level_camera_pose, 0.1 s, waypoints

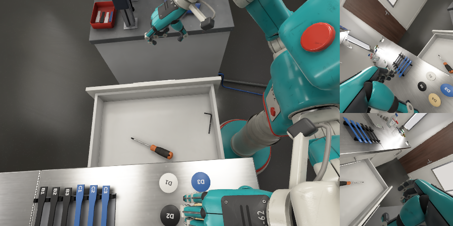R -31 325 292, 1 100 -1, -99 1 -13, 30, tips 10 3 74, 10 58 74, 4 29 49, -6 26 44, -14 26 39. L 41 260 -15, 0 100 0, 100 0 5, 63, tips 10 8 81, 14 -69 82, 3 -70 83, -8 -70 80, -19 -69 68. Camera 816, -7 93 36, 100 8 0
R492581323501600499401501487030t500500500i500500500m500500500r500500500l500500500 L510565246500600500600500505063t500500500i500500500m500500500r500500500l500500500

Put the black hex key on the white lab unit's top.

R497599324502600496407500463017t500510499i501493499m500499501
